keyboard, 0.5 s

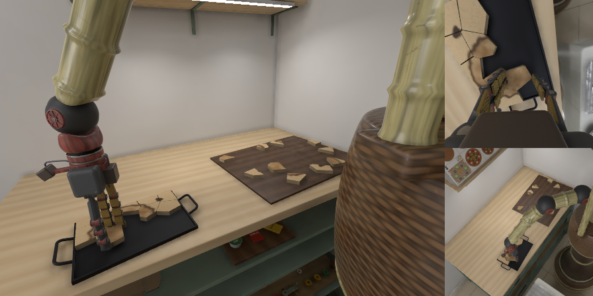R -283 348 393, 0 100 0, 23 0 -97, 65. Base. Camera 385, -2 36 93, 100 5 0

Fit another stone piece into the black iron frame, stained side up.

> z15
